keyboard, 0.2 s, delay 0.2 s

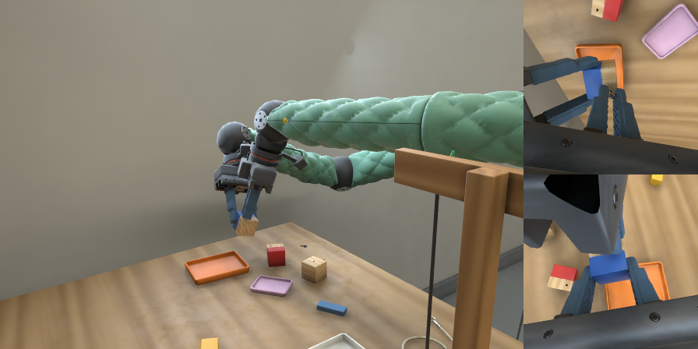R -58 342 897, 9 76 -64, -86 -27 -44, 39. L -45 315 866, -33 94 8, 10 11 -99, 8. Camera 467, -1 26 97, 100 5 0

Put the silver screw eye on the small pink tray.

R> f1 k1 e2 x10 L> a1 f1 i8 q22 l2 x8
